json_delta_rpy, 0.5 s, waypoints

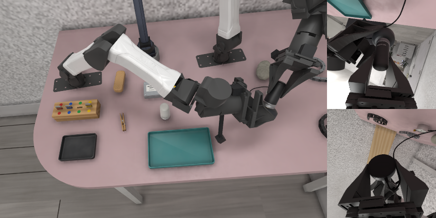R 402 304 136, -3 99 -15, -86 -10 -49, 64. L 371 334 189, 67 -51 -54, 51 84 -15, 33. Camera 668 12 710, -50 2 -87, 15 99 -7

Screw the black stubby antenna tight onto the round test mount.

{"right": {"position": {"x": -1.1, "y": 0.0, "z": -0.8}, "rotation": {"roll": -0.1, "pitch": 0.4, "yaw": 0.1}, "grip": 0.79}, "left": {"position": {"x": -1.8, "y": -0.1, "z": -2.2}, "rotation": {"roll": 28.1, "pitch": -11.0, "yaw": -39.9}, "grip": 0.73}}
